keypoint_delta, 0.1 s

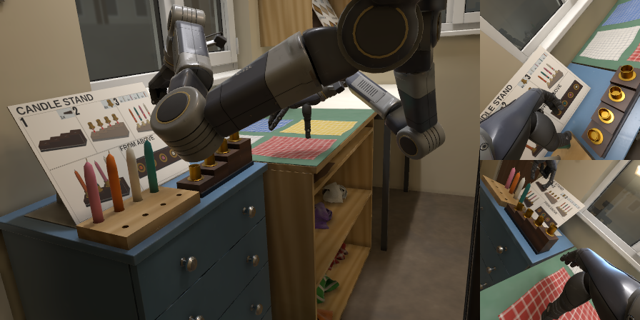R 135 279 1206, -31 95 0, -95 -31 1, 96, tips 15 -12 123, 21 106 124, 4 106 125, -13 107 122, -28 104 102. L -166 164 958, 0 100 0, 61 0 -79, 42, tips 15 -18 124, 24 -75 125, 6 -75 125, -10 -40 66, -21 -39 60. Base. Camera 1121, -2 29 96, 100 8 0

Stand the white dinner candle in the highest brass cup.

R500500500500500500500500500 L475498471501499494498499503t500500500i500500500m500500499l499500499 B500500500
